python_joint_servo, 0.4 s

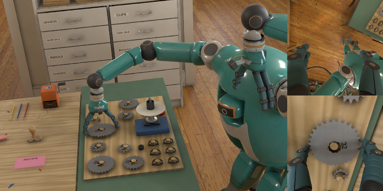R joints 75 76 -63 74 95 -75 23, 551 -431 27, 4 9 -99, 99 -16 3, 126, tips 0 -76 144, 12 76 145, -12 76 146. L joints 28 137 28 96 -36 111 -56, 302 320 470, 0 0 -100, 0 -100 0, 126, tips 0 75 145, 12 -74 147, -12 -74 147. Torso joints 438. Base. Camera 1024 1226 1092, -34 -81 -47, -90 42 -7
right.servo_j([1.303, 1.325, -1.102, 1.289, 1.661, -1.311, 0.402])
right.gripper.move(0.126)
right.move_thumb(0.000, -0.076, 0.144)
right.move_index(0.012, 0.076, 0.145)
right.move_middle(-0.012, 0.076, 0.146)
left.servo_j([0.486, 2.391, 0.481, 1.676, -0.622, 1.943, -0.982])
left.gripper.move(0.126)
left.move_thumb(0.000, 0.075, 0.145)
left.move_index(0.012, -0.074, 0.147)
left.move_middle(-0.012, -0.074, 0.147)
torso.move(0.438)
base.move(0.000, 0.000, 0.000)

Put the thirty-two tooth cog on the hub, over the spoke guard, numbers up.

right.servo_j([1.301, 1.321, -1.103, 1.285, 1.660, -1.309, 0.400])
right.gripper.move(0.119)
right.move_thumb(0.000, -0.069, 0.145)
right.move_index(0.012, 0.067, 0.146)
right.move_middle(-0.012, 0.068, 0.146)
left.servo_j([0.485, 2.392, 0.481, 1.676, -0.622, 1.943, -0.983])
